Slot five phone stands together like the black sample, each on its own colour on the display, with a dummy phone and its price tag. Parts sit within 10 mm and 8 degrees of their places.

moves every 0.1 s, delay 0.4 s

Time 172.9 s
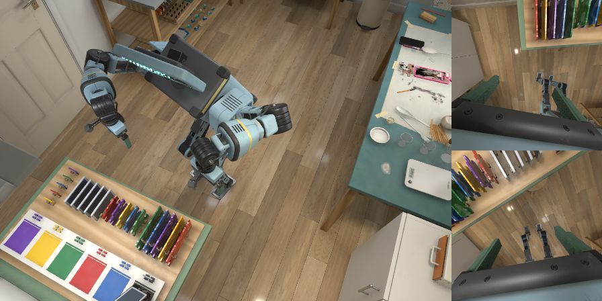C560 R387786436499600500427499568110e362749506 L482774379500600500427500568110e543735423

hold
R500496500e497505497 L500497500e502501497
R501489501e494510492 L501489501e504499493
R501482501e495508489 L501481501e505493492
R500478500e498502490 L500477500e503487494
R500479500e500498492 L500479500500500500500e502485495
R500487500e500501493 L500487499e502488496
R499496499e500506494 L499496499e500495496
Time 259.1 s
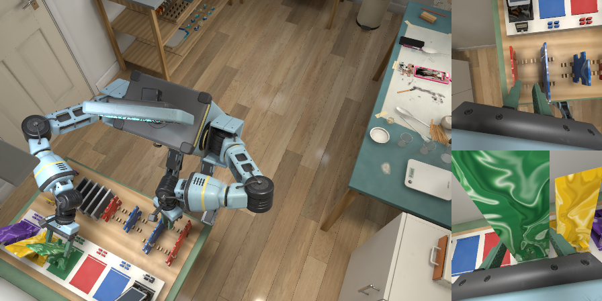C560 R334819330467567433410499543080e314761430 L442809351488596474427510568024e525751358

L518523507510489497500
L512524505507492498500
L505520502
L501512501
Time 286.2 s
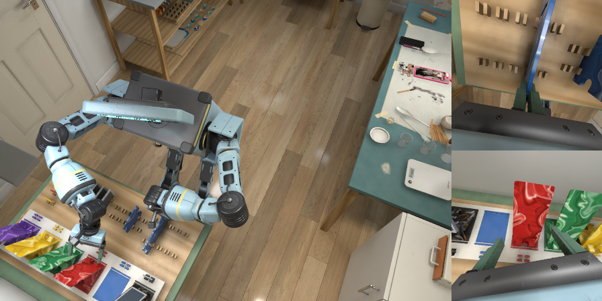C560 R365814321471577443404474514097e339749413 L432838369500600499411501546005e503762349

R504486502499486513500 L499456499e507478508
R504485501499485513500e497493506 L496453495501502502500e507479509
R504486502500485512500e491501506 L492457489502504504500e507486506
R504486502499486512500e491500506 L484468480504506507500e505498502
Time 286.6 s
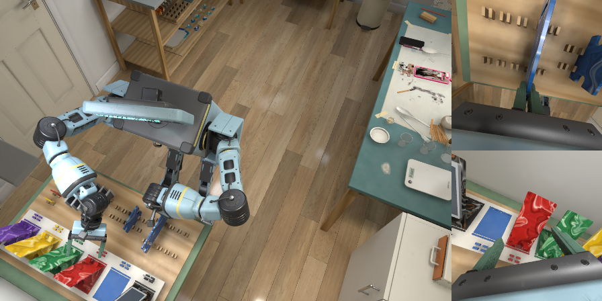C560 R366808322471570435410457494097e338745416 L432831369500600499411501545005e504760349

R504487501499486512500 L478479473506508510500e502509497
R505485501499486512500 L476484470507509512500e499513495
R505486502499486512500e490501507 L476485470506510512500e496512495
R505485502499485512500e489503507 L475484471506510512500e491511494
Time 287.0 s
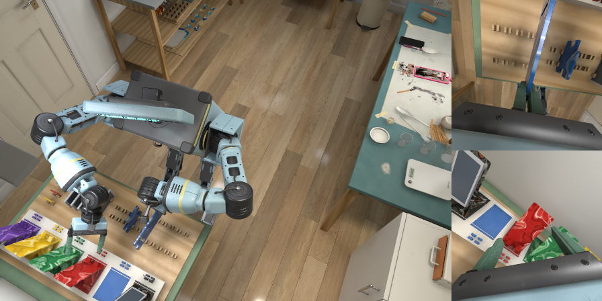C560 R368802323473564428424440475097e335744418 L429812365496600502413496549005e507752353

R503487502500485512500e492498508 L475485471506510512500
R505485502499485512500e492500507 L475485470506509512500
R505487502499486512500e491503506 L477485471506509512500
R505487502499486512500 L476484471506510512500
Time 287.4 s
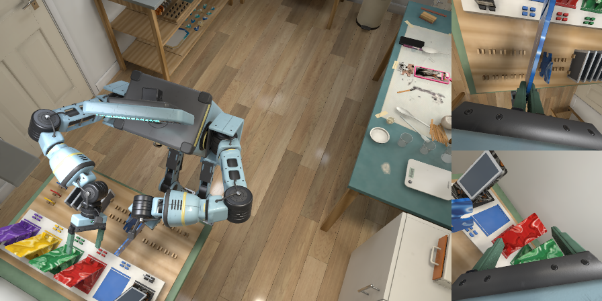C560 R370796324478558422443427461097e333742421 L419805353481597514423476560005e507756351

R505485502499486512500 L476484471506509512500
R505487503500486512500e494498508 L479486474506508510500
R504490503500488510500e491504506 L483489478505507509500
R502493502499492507500e493504504 L488492485503505506500
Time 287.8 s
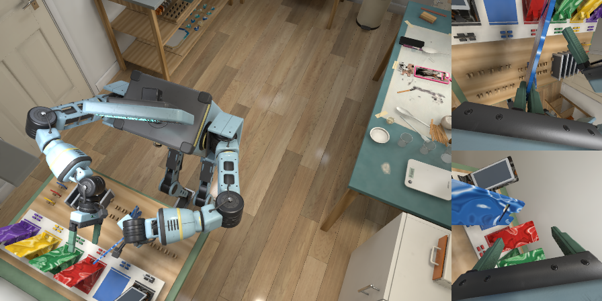C560 R372790325486554417468418452097e329743425 L408798340467590528439457566005e500762349

R502495500499495504500 L494495492501502503500
L498498497
L500499499500500501500
hold
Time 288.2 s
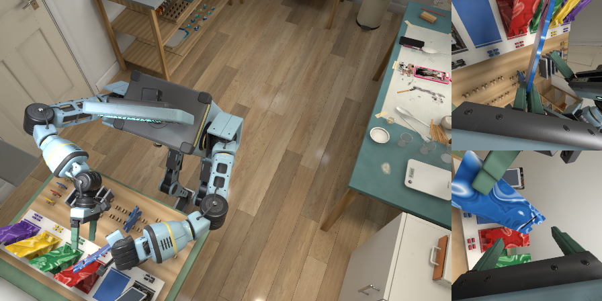C560 R374784326493552415491414449097e326742428 L399792330459582541454443568005e486766348

R499500500
hold
hold
hold
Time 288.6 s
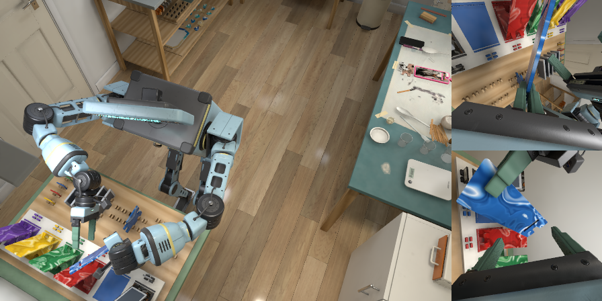C560 R375783326495551414495414449097e326742429 L398791328458581542456442569005e483766348

R501502498500497502500
R502503495500494505500
R502505492500491508500
R504506490500489510500
R504507490499487511500
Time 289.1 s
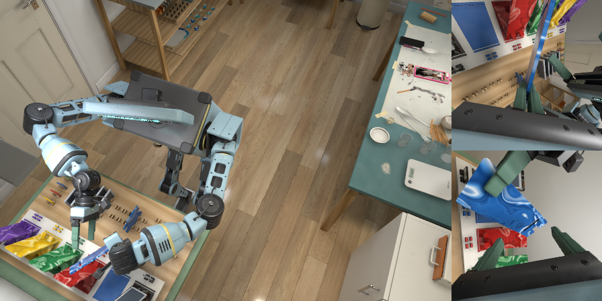C560 R374783326495551414495414449097e326742429 L398791328458581542456442569005e483766348

R504507490499487511500
R504507490500488510500
R504506489500488510500e506498495
R504507488499489509500e507498494
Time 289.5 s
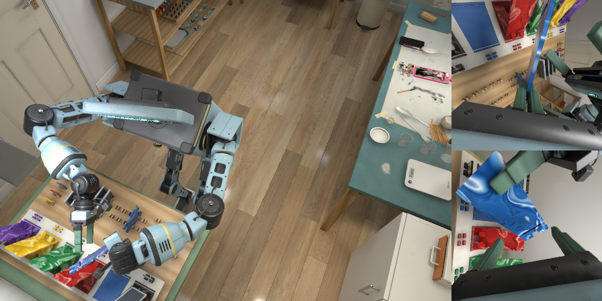C560 R376785323500551414511414450097e326743427 L398791328458581542456442569005e483766348

R504507488499491507500
R503509488500495504500
R502508488
R501505493
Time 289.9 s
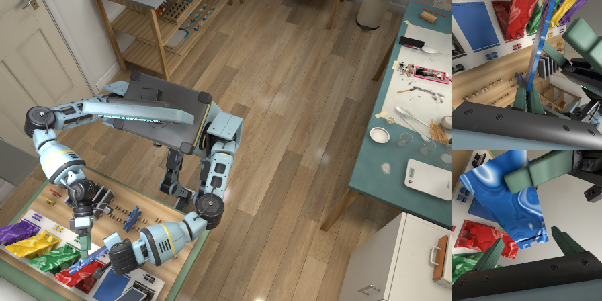C560 R377788318508551414534418454097e328743425 L398791328458581542456442569005e483766348

R500501498500500500500
hold
R500499500500500500460
R500500500500500500460
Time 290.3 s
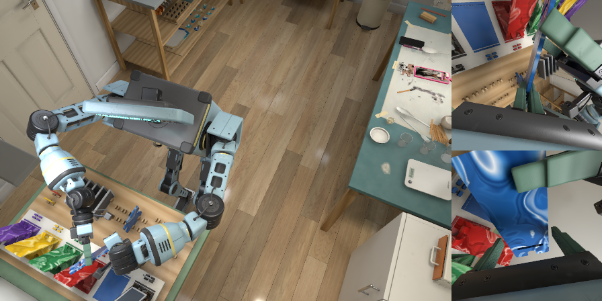C560 R379792313512551415543420458097e331745422 L398791328458581542456442569005e483766348

R500500500500500500460
R500500500500500500460
R500500500500500500490
R500500500500500500490
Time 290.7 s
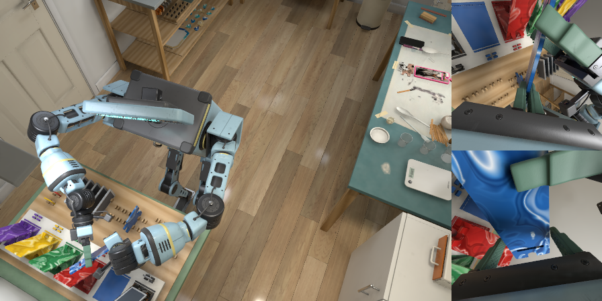C560 R379792312512551415543420458085e331745421 L398791328458581542456442569005e483766348

R500500500500500500490 L500500500499500500525
hold
hold
hold
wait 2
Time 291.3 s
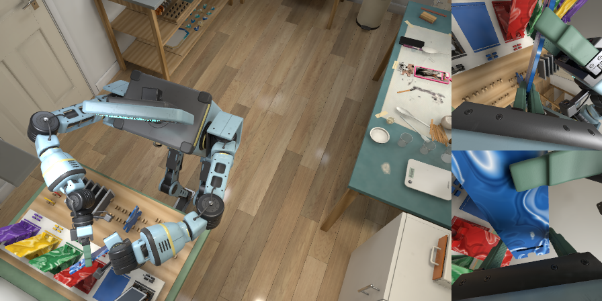C560 R379792312512551415543420459080e331745421 L398791328458581541456442569012e483766348

R494498496 L502496498
R484495488501501499500 L506489494
R480493488503504496500e500502499 L510485495499498498494
R487492497507507492500 L514489502497496495500
R494492505510509489500 L515496510496493492500
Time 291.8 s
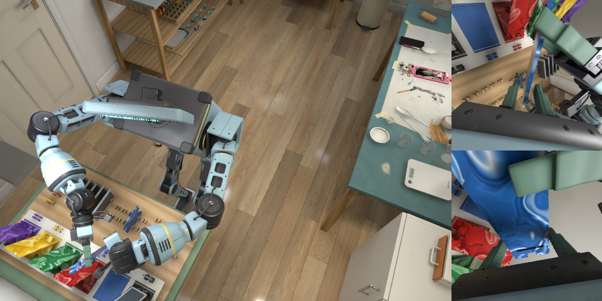C560 R379792312512551415543420458080e331745421 L398791328458581541456443569030e483766348

R498491509510510488500 L512505517495492491500e522489501
R499494510510511488500 L510511521494491490500e521488502
R499494510510511488500 L509513522494491489500
R500494510511510488500 L509513522495491490500
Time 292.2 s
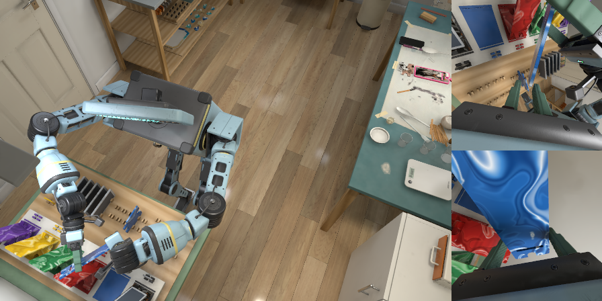C560 R372790308511555417535420451080e331745421 L402786327460583538452446569024e485763349

R500493510511510487500 L510513522495491490500
R500493510510510488500 L510513522494491490500
R499493510510510488500 L509512522494491490500
R500493510510510488500 L510512522495491489500e501487505
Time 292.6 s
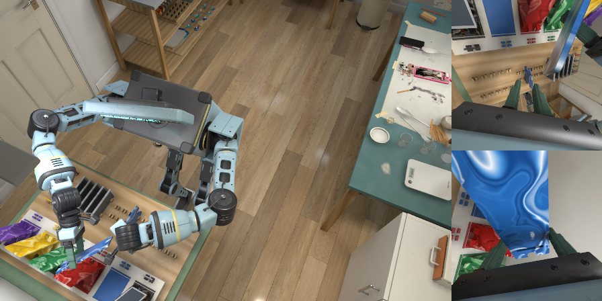C560 R371787312509565425512424436080e332743422 L407790336469592525436460565024e494758350

R500493509510510488500 L510512522495491489500e498485506
R501492509510510488500 L506514524494492490500e493488505
R501492510511511488500 L500518526494492490500e485488505
R500492510511511488500 L491521527496493492500
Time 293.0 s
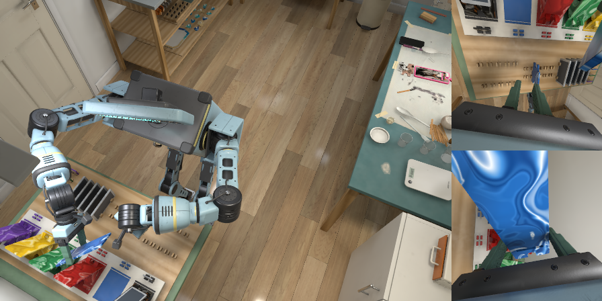C560 R371783317511575435488436424080e332742422 L411796345480597513422476558024e498754351

R500492510510510488500 L482522525497496495500
R500494509510510488500e502498500 L475524523498498497500
R501492509510510488500e502498501 L470523520
R501491510510510488500e501499500 L473524516
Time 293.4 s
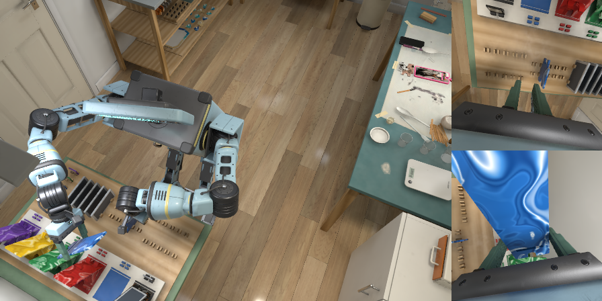C560 R371780321516582445464453419080e333742422 L414803356494600502413494548024e495748353

R501492509509509489500 L479526512
R501494506507507492500 L487523508
R500497504504504495500 L495517504
R500498502502502497500 L499510501
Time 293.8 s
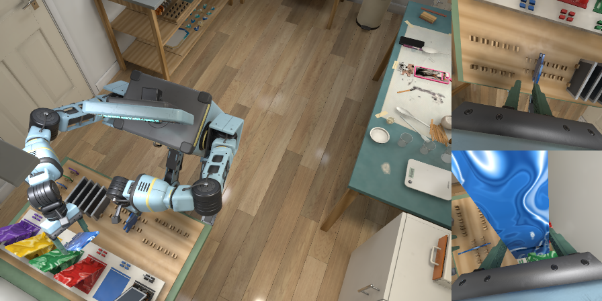C560 R371777325524586455445474421080e333741422 L404813366500600498410500545024e480749354

hold
hold
hold
hold
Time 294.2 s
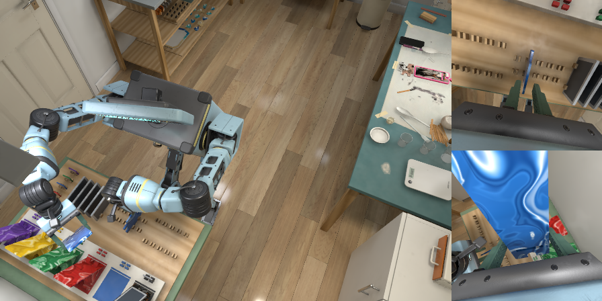C560 R372774328531587461434490425080e333741422 L398822369500600498411500545024e473754354

hold
R501500501502502498500 L500510500500500499500
R501500501505505495500 L501521500e497508498
R501500501507507492500 L501527500e497511497
R501499501508508490500 L500527500501500500500e496512497
R502499501509509490500 L500520500
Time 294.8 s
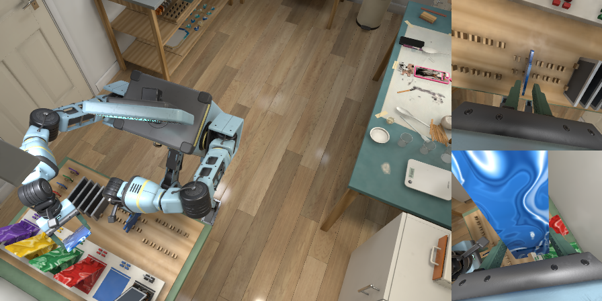C560 R372774328531587462433492426080e333741422 L398824370499600498411500545024e472754354

R502499501509509489500 L500512500500500500476
R502499501509509489500
R501499501509509490500e500510494 L500499500
R502499501508508491500 L500486500
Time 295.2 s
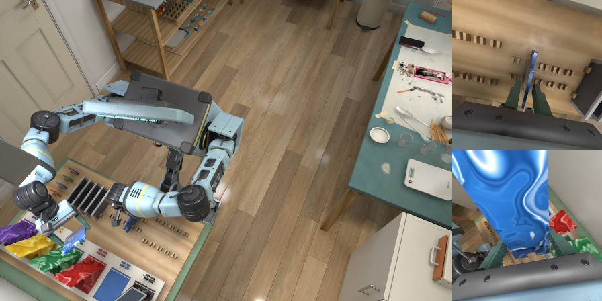C560 R372774329538587468425509434080e334743420 L398835370500600500411501545024e471759353

R501499501507507492500 L500472500
R501498501504504494500 L501459500
R501499501502502497500 L501452500499501500500e507474508
R500500500501501499500 L499456496496505501500
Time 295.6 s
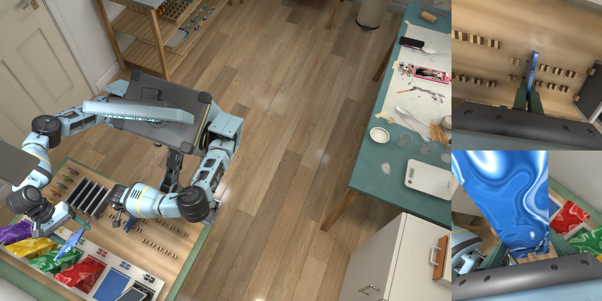C560 R373774329548584474420529448080e334746418 L398836370500600499411501545005e470760353

L497467492492509502500
L497481488490511503500
L497492486488512504500
L496498487488513505500
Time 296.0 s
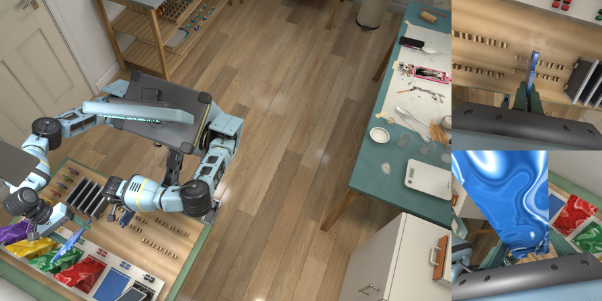C560 R373774330552582476420538454080e334748417 L398818369500600498411501546005e473752355

L496497487487513505500
L496496487487513504500
L496496487487513504500e507493502
L496497487488513504500e508494501
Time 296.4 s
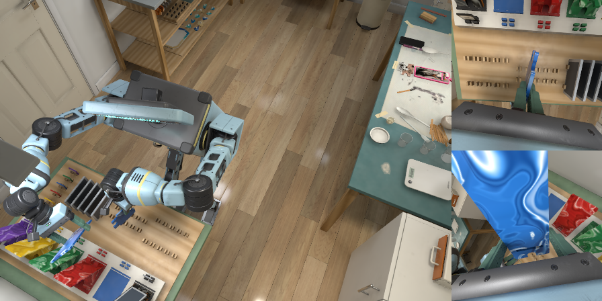C560 R373774329552582476420538454080e334748417 L397811364493598482420505560005e475747357

L496497487488513504500e509496500
L495496487488513505500
L495496487487513505500
R500499500 L496496488487513504500
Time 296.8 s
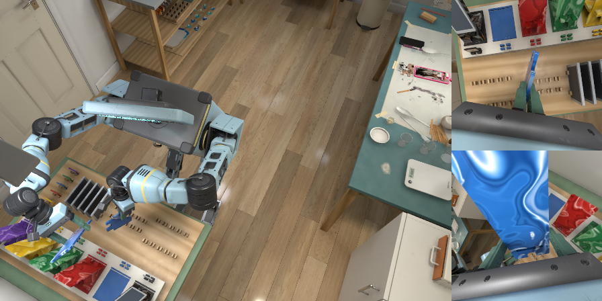C560 R373774330552582476420538454080e334748417 L395809358482592467434514573005e478744357

L496496488488513504500
L495495488488513504500
L495495489488513504500
L495496489487513505500
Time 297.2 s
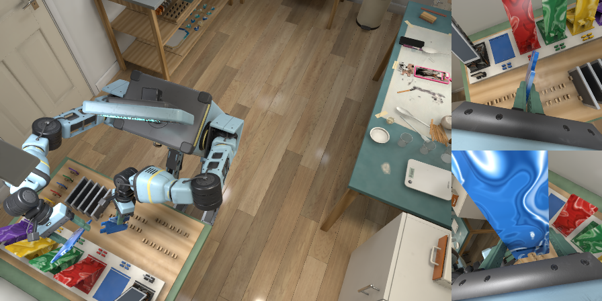C560 R373774329552582476420538454080e334748417 L393808353468583455448524582005e482743357

L496496489487513505500e513504497
L496495489488513504500e514504497
L496494489488513504500e514505497
L495495489488513505500
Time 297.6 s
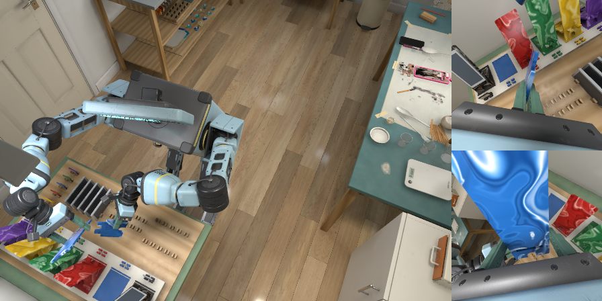C560 R373774329552582476420538454080e334748417 L390806348453572449464537585005e487745356

L495496489487513505500
L496495490487512504500
L496495491488512504500
L496495491489512504500
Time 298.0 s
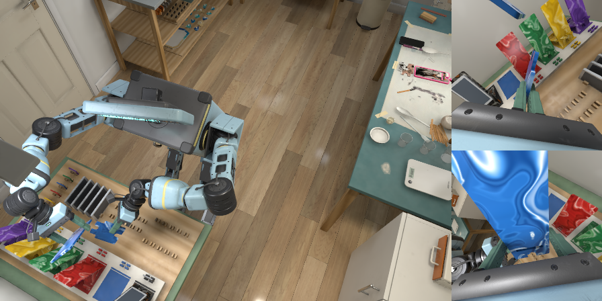C560 R373774329552582476420538454080e334748417 L389803343438558447478551583005e493747354

L497497491490511504500
L498497494493508503500
L499498497496504501500
hold
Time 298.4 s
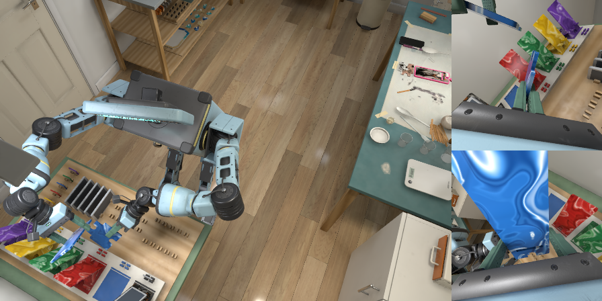C560 R373774330552582476420538454080e334748417 L386802339425545451490565575005e499752352

hold
L500500500500500501500
hold
hold
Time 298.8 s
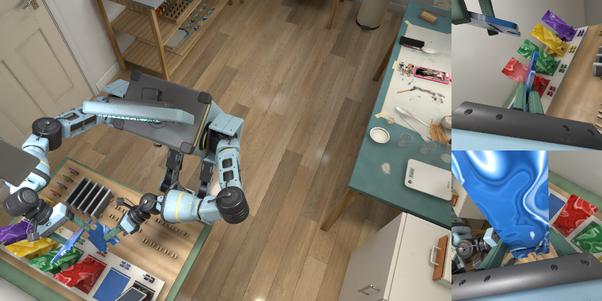C560 R373774329552582476420538454080e334748417 L386800336419538455495572570005e503756350

hold
L500491494499500499500
L499483488e500481507
L499478484498500499500e500477509
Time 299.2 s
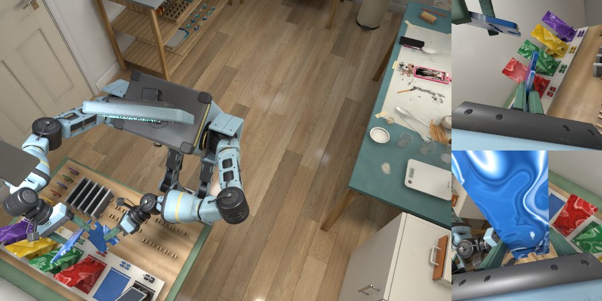C560 R373774329552582476420538454080e334748417 L386800336419537455494572570005e503757350

L499477483497500498500e500481508
L499478484e500483508
L499481487498501499500e499485507
L499488491e499490505
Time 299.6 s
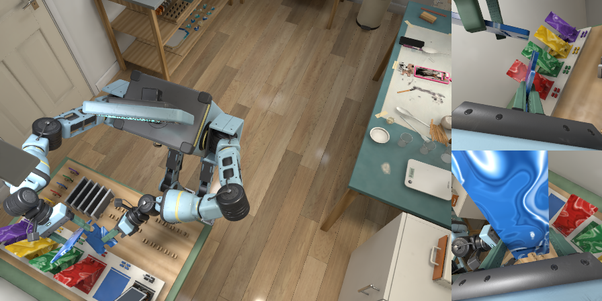C560 R373774329552582476420538454080e334748417 L385796333419537455495573569005e503753352

L500494496
hold
L500499500
L500499500
